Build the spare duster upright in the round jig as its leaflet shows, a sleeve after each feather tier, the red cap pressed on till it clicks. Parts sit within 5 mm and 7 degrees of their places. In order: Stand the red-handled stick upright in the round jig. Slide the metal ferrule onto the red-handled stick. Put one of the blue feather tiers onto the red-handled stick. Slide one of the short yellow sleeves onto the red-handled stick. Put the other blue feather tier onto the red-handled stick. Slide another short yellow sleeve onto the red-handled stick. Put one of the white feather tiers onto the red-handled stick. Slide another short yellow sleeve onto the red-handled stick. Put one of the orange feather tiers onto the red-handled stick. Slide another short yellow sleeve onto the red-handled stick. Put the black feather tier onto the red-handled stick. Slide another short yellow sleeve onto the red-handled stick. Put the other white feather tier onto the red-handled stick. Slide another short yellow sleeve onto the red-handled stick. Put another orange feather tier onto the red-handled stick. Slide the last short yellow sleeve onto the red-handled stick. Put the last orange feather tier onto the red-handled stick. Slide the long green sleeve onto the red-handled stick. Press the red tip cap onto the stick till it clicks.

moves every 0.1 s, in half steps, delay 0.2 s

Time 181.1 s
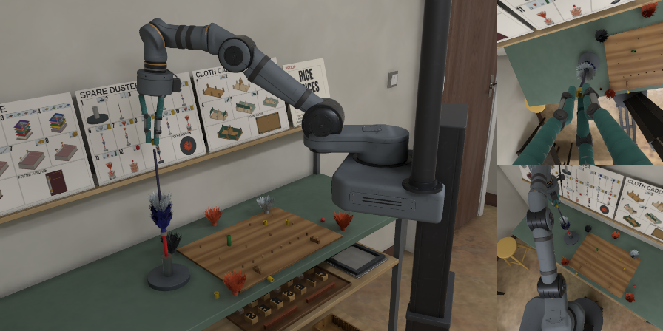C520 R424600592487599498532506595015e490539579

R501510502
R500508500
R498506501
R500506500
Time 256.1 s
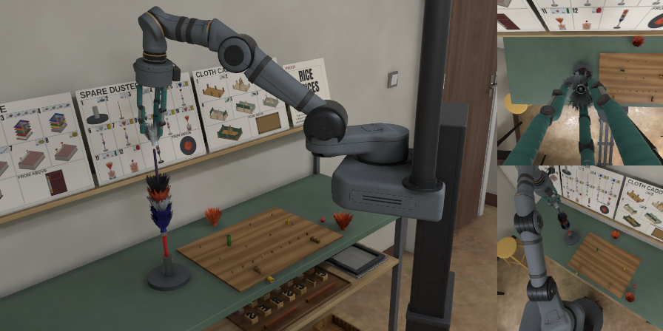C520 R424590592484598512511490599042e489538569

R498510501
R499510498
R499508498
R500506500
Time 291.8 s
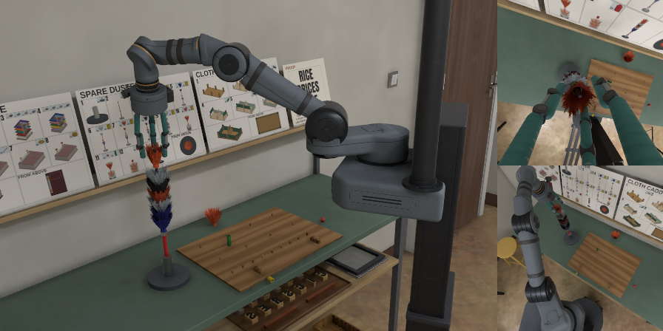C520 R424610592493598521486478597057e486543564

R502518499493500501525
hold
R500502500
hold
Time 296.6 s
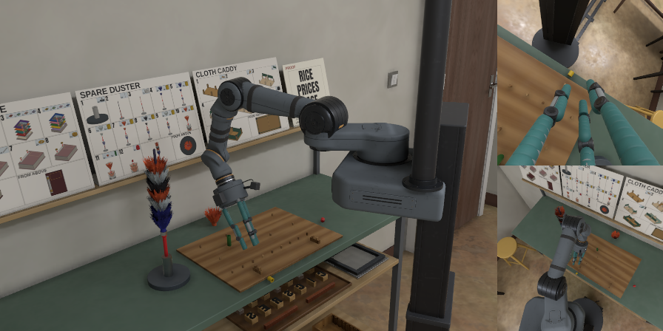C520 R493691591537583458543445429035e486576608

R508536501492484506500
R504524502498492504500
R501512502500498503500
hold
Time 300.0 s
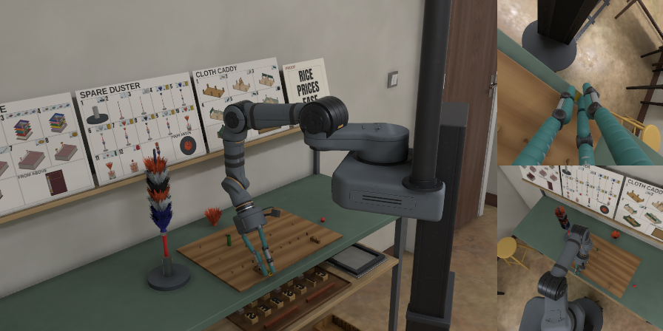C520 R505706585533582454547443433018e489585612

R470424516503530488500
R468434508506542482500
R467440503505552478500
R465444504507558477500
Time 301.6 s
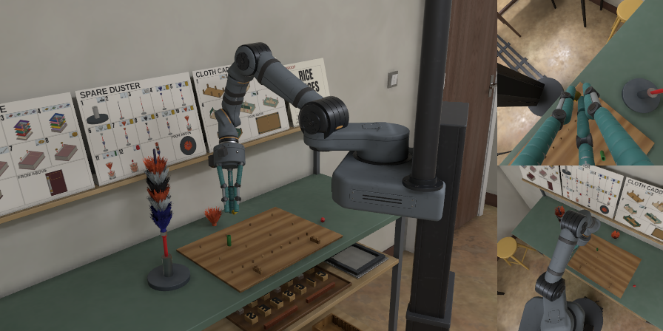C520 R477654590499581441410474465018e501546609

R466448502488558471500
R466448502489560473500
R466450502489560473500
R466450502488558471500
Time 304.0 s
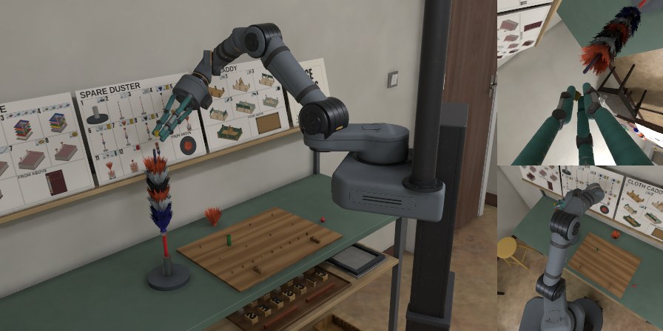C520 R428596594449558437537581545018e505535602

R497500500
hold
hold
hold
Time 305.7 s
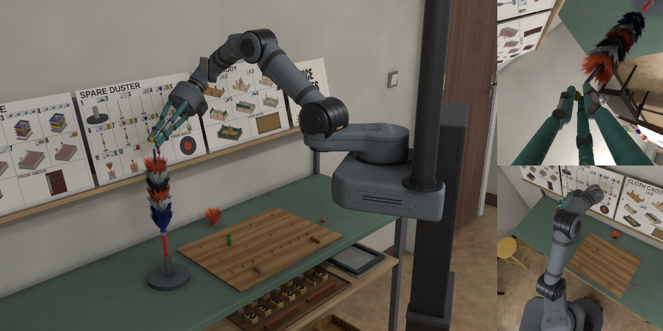C520 R425601595448557437537582544018e503538604

R500510500
R500512500
R500512500
R500510500
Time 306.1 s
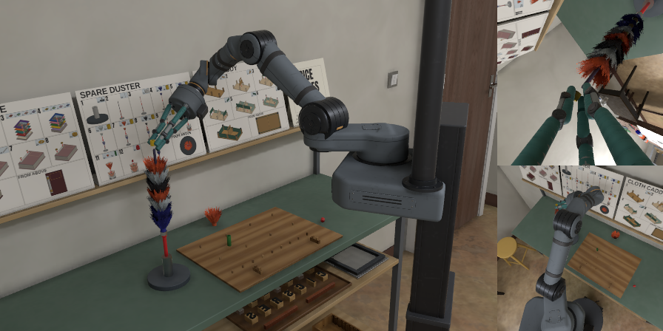C520 R425604595448557437537582544018e503539604

R500506500
R500504500
R500504500
R500506500
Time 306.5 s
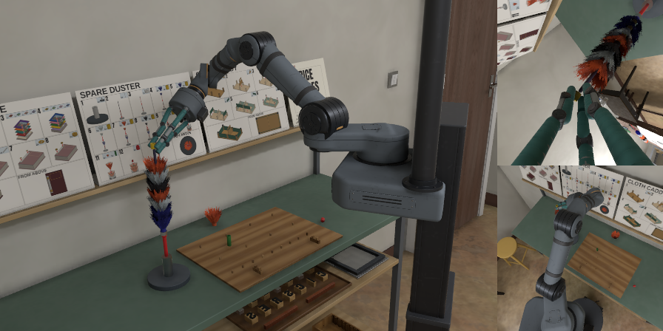C520 R425605595448557437537582544018e503539604

R500506500
R500500500
hold
hold
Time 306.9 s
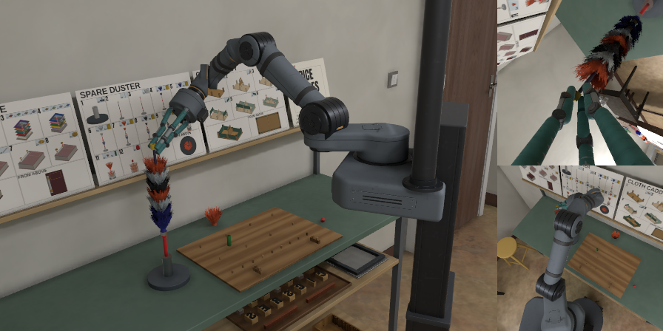C520 R426606595448557436537582544018e502540604

hold
hold
hold
R500496500
R500492500
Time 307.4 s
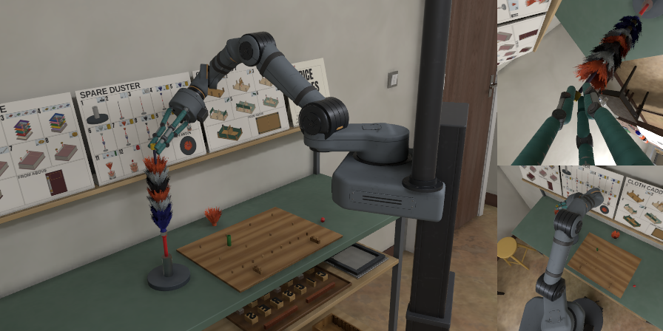C520 R425606595448557437537582544018e502540604

R500490500
R501492502
R500496500
R500498500
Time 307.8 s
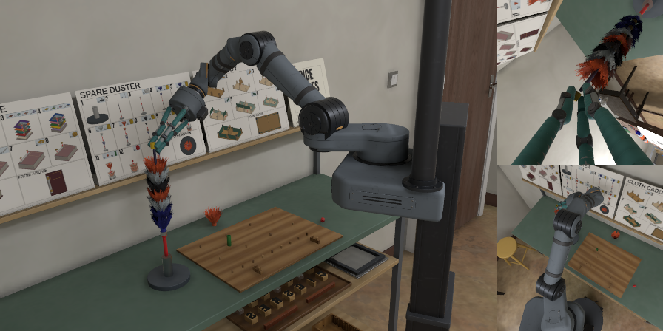C520 R425604595448557437537582544018e503539604

hold
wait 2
R500500503
hold
R500502503
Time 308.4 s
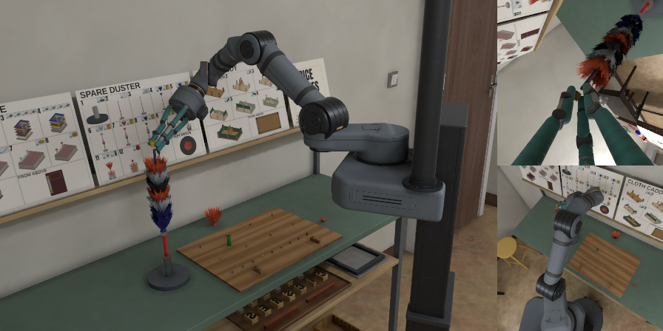C520 R426604595448557437537582544018e503539604

R501504502
R500506500
R500508500
R500508500
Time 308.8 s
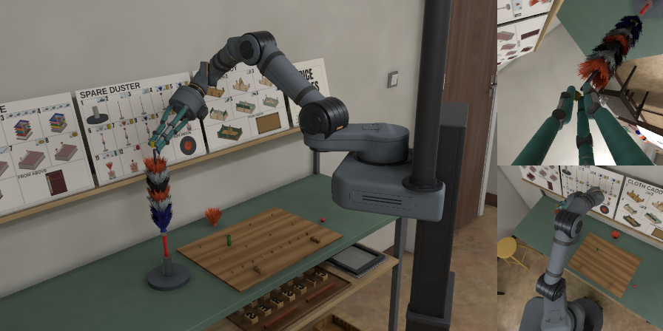C520 R426604595448557437537582544018e503539605

R500506500
R500504500
R500504500
R500504500
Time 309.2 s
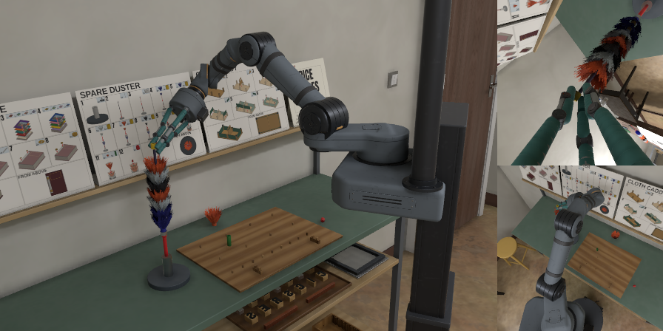C520 R425606595448557437537582544018e503540605

R500504500
R500508500
R500510500
R500510500
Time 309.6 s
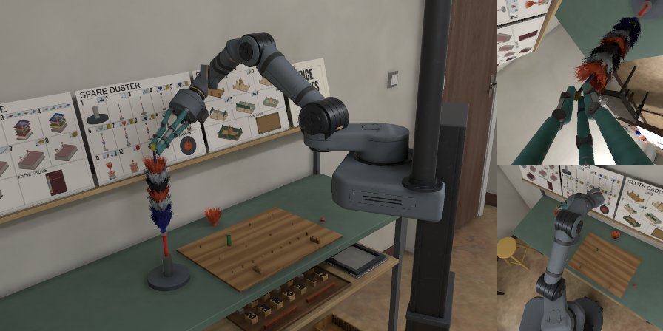C520 R425607595448557437537582544018e502540605

R500510500
hold
hold
hold
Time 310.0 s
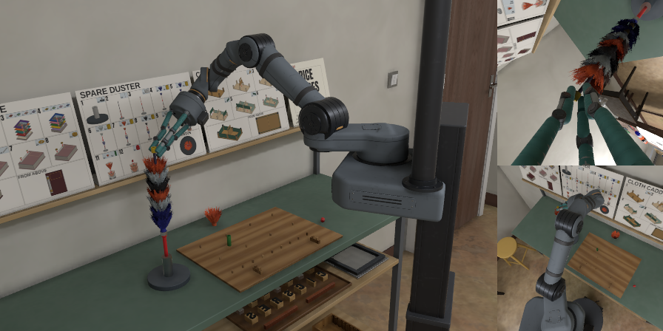C520 R426609595448557437537582544018e502541605

hold
R500504500
R500510500
R500516500
R500520500
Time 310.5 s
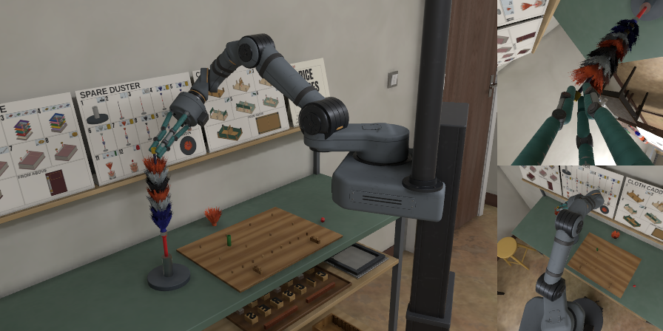C520 R426610595448557437537582544018e502541605

R500520500
R500516500500500500518
R500510500
hold
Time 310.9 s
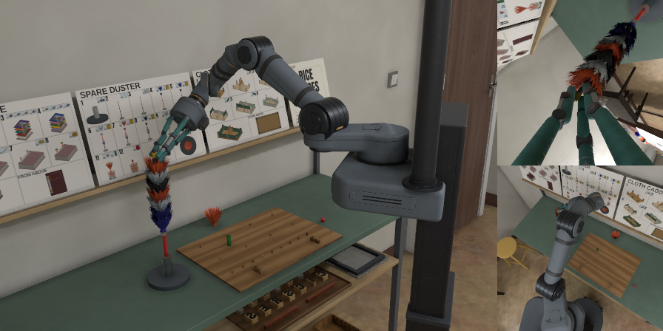C520 R425614595448557437537582544018e501543606

hold
hold
hold
hold
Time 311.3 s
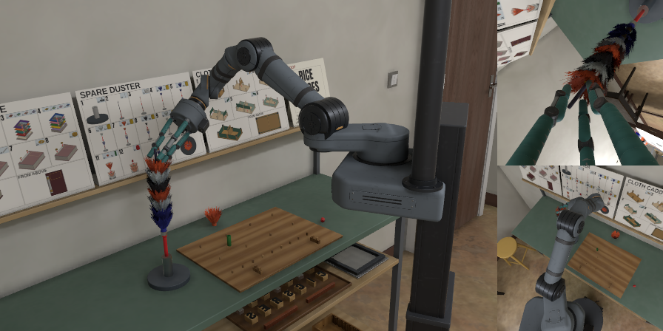C520 R426614595448557437537582544036e501543606

hold
R505494506
R511488514
R521478527
R531470536
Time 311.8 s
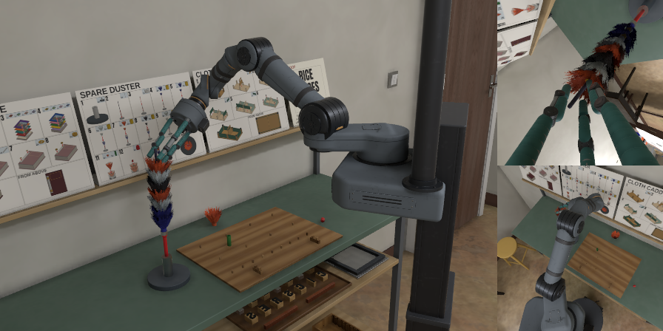C520 R426614596448557437537582544036e502543607

R539468546500500500500
R544476552502500499500
R550496557506500495500
R556518558511500491540
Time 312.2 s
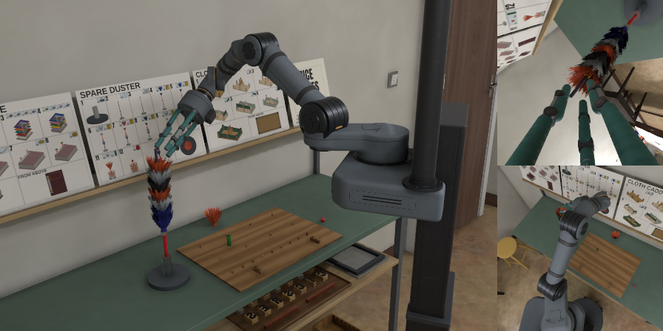C520 R433608604448558437537582544036e507539612

R559544555519500485540
R560564550527500479540
R560576547533500474540
R559580545536502474540
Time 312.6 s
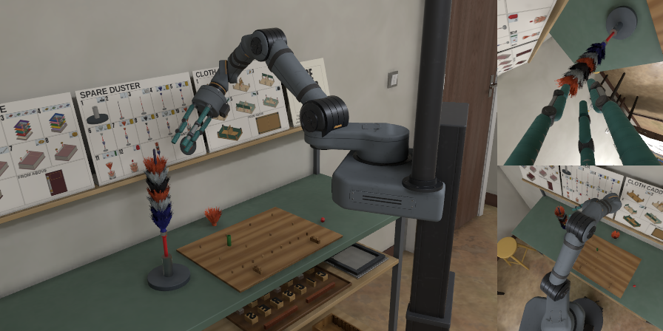C520 R445613617452568444544573552046e512537615

R552582543537500479539
R543586545536498482500
R534590547539496485500
R524592547540494489500
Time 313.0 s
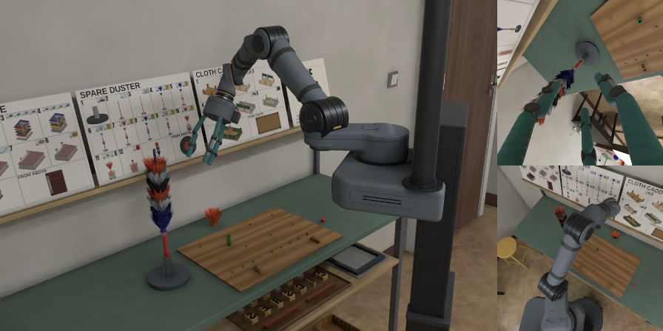C520 R457631627465587464554550568082e512537611

R519594546539494492500
R515596544541492493500
R513598546542492495500
R512596544539494495500e478554485
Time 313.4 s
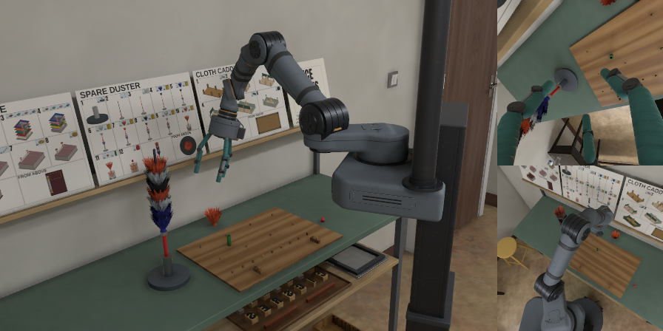C520 R463651637472595488553525581098e508543609

R515596542535496496500e481564489
R517594540532496498500
R521598540527498499500
R521598537524500499500
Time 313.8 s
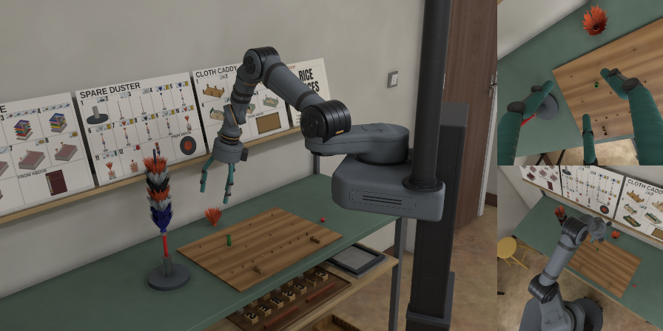C520 R466672646475596512550502587098e505556608

R517588540523498500500
R507578545521496501500
R495562555517492502500
R484548564517486502500
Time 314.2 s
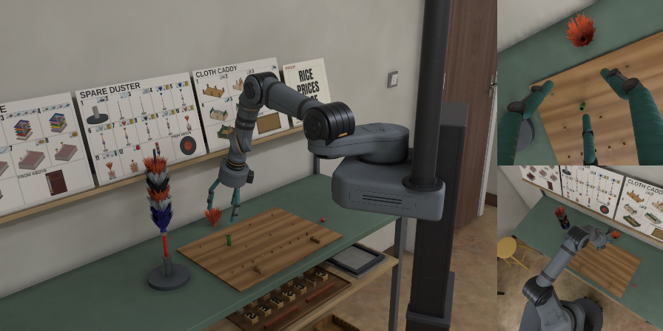C520 R469691655475593527548488587098e506577608

R476532567515484503500
R472518558512486503500
R478506543508490504500
R483502526505492503500
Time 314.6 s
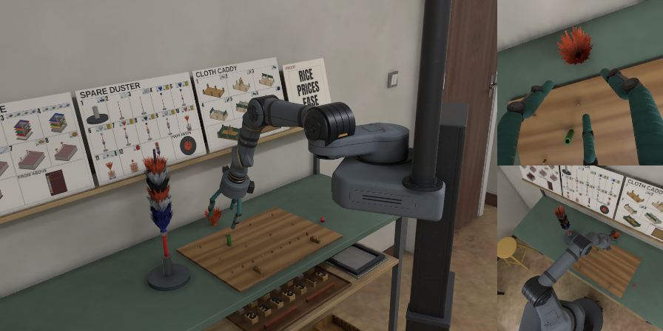C520 R466701669471590534540479589098e507590612

R490500513
hold
hold
hold
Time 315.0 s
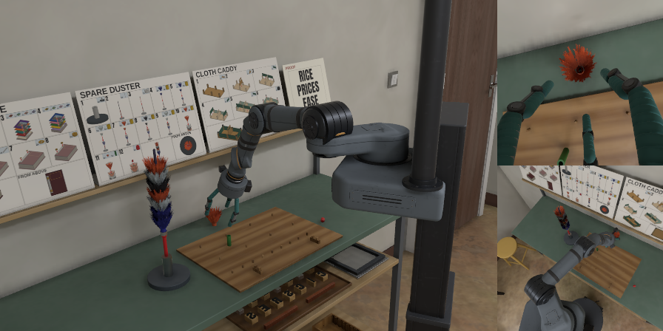C520 R463701674469588535536477591098e508593613

R497502505
R491504512
R486506524
R479508532
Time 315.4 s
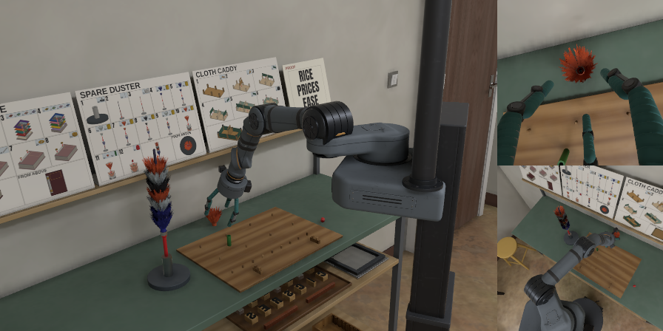C520 R463701674468588535536477590098e507594614

R477510536
R476512531
R478512527e490514533
R480514520e493520526
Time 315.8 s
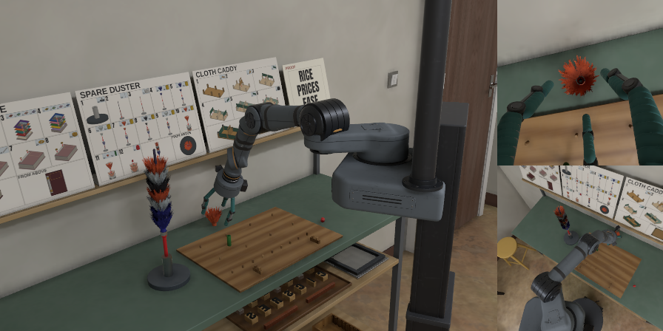C520 R459703681469588535536477590098e503595623

R486510514
R490506510
R494502505
hold
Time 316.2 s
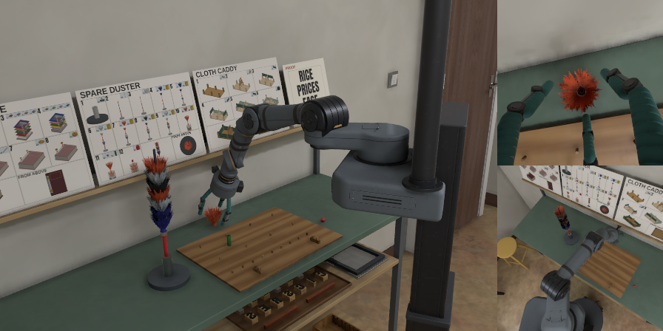C520 R455706685469588535536477590098e503598627

hold
R500500500500500500460
R500500500500500500460
R500500500500500500460
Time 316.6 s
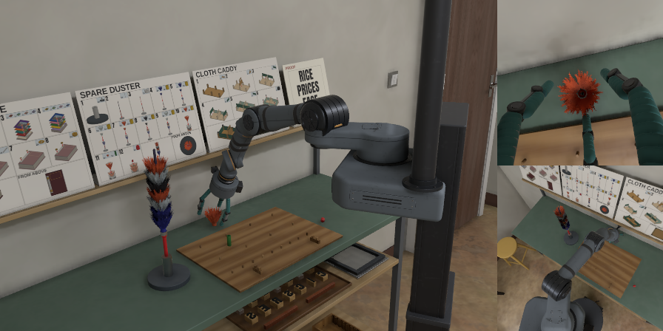C520 R455706685468588535536477590098e502598627

R500500500500500500460
R500500500500500500460
R500500500500500500461
hold
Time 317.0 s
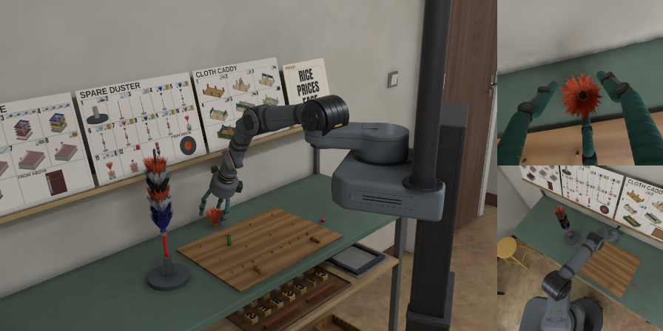C520 R455706685468588535536477590074e502598627

hold
hold
hold
hold
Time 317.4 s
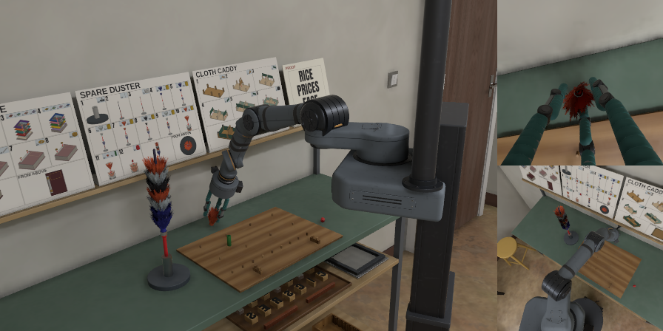C520 R455706685469588535536477590046e502598627

R500500500500500500493
hold
hold
hold
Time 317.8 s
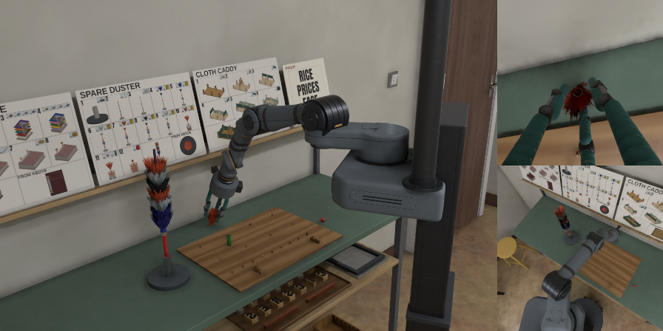C520 R455706685468588535536477590045e502598627

hold
R502496499
R502488496
R510482487
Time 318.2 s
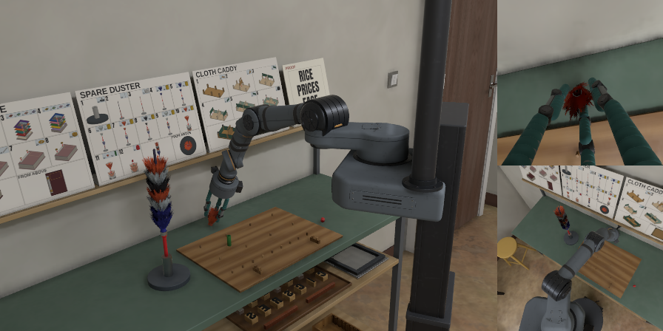C520 R455706685469588535536477590044e503598627

R521478475
R533480461
R543486451
R549498449499500496500
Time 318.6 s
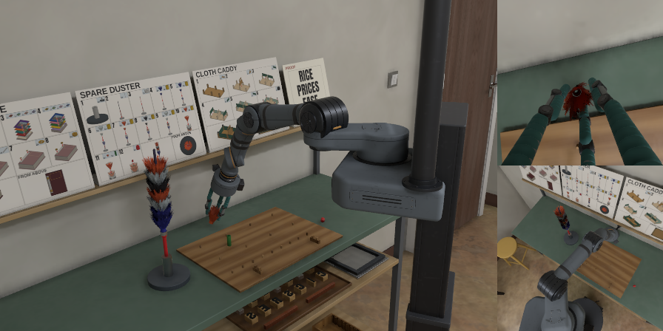C520 R458702682468588535536477591044e505594620

R547504453496500495500
R541502458495500494500
R533494458494498492500
R523472459494498492500
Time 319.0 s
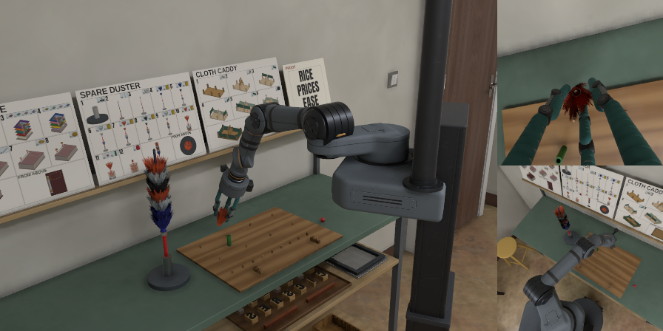C520 R467701671469589534535478591044e510592610

R513450459494498492500
R505428458495496494500
R501414459493494495500
R498406458493494495500
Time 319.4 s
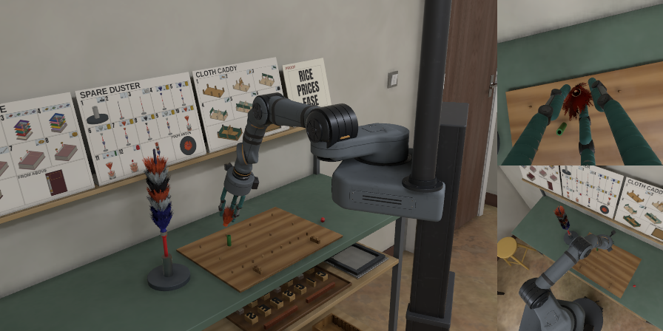C520 R472693662473591531533479592044e510578607

R496404460496494495500
R493406459496494495500
R495406458495496497500e500402477
R496406460493496495500e505408471
